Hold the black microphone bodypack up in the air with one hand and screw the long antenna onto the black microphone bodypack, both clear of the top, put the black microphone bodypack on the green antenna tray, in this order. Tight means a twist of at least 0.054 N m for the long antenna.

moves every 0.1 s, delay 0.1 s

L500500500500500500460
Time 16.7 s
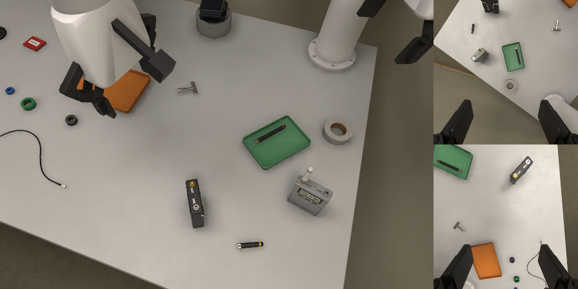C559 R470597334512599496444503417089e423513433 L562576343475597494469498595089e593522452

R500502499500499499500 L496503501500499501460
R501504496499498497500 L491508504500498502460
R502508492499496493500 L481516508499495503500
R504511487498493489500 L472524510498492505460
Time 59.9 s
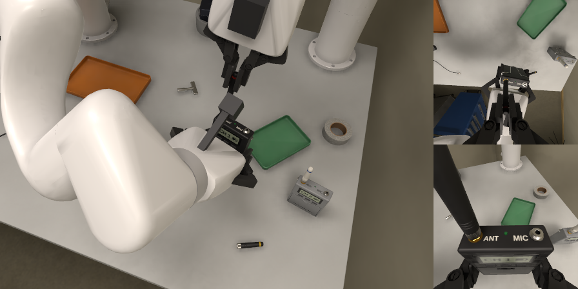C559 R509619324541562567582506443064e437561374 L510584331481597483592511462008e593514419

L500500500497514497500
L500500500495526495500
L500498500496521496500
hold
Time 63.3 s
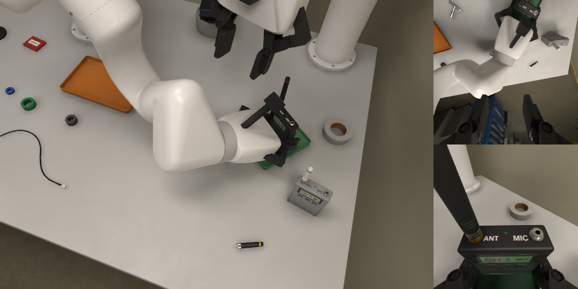C559 R540645348580541543547500412064e437550380 L511576332482597483580505440050e596514420

R500505500
R500504500
hold
hold
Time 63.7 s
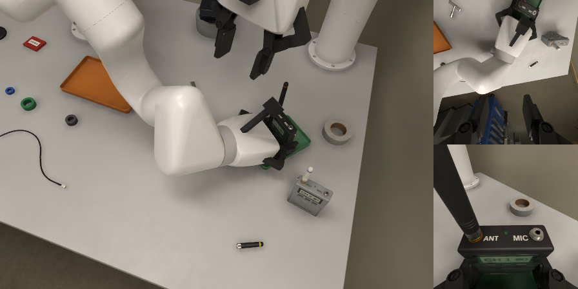C559 R540647348580541543547500412064e437551379 L511576332482597483580505440050e596514420

hold
R500501500500500500510
R500501500500500500507
hold
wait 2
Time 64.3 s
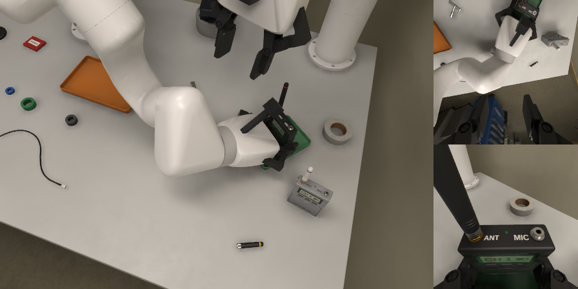C559 R540647348580541543547500412071e437551379 L511576332482597483580505440050e596514420

hold
R498498499
R495497497
R490493494
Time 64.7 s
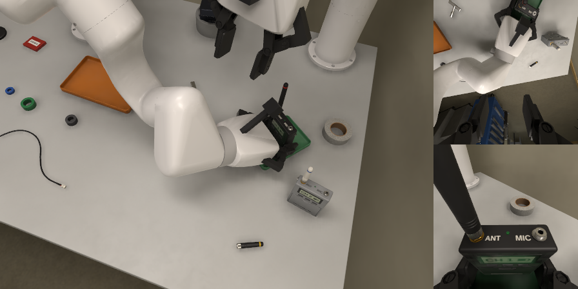C559 R539647348580541543547500412070e437550379 L511576332482597483580505440050e596514420

R485489492
R479484489500500500518
R475481487
R472478486
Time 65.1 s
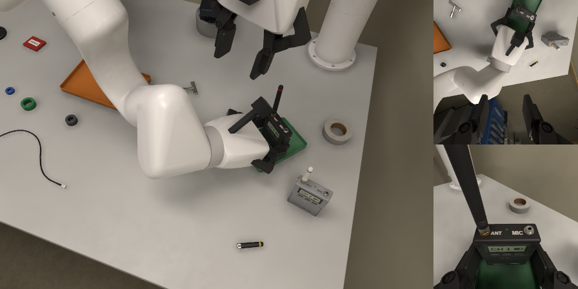C559 R531641344580541542547500412071e433546381 L511576332481597483580505440050e596514420

R474475486
R477478488
R483484491
R491491496
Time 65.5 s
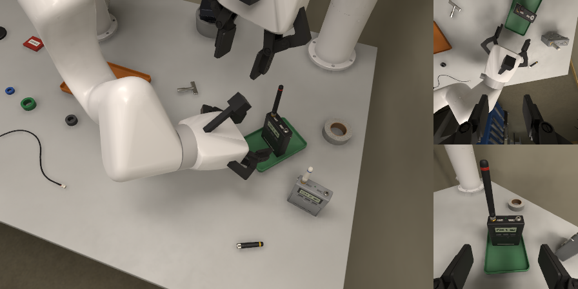C559 R522632338580541543547500412089e428541384 L511576332481597483580505440050e596514420

hold
hold
R500500500
hold
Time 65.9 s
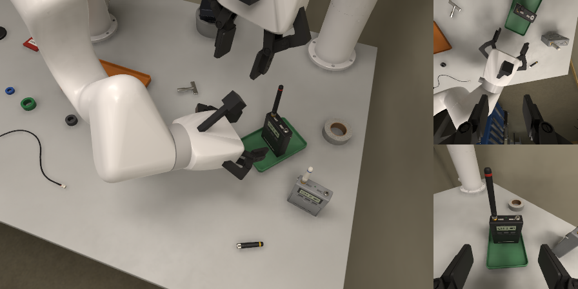C559 R521631338580541543547500412089e427541384 L511576332482597483580505440050e596514420

R500500500
hold
hold
hold
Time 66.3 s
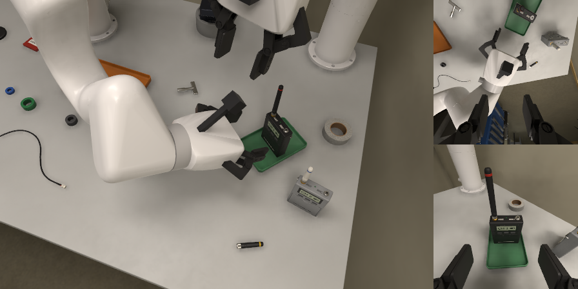C559 R521631338580541543547500412089e427541384 L511576332482597483580505440050e596514420

hold
hold
hold
hold
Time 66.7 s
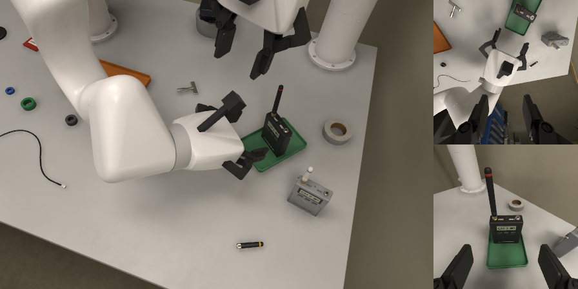C559 R521631338580541543547500412089e427541384 L511576332482597483580505440050e596514420

done
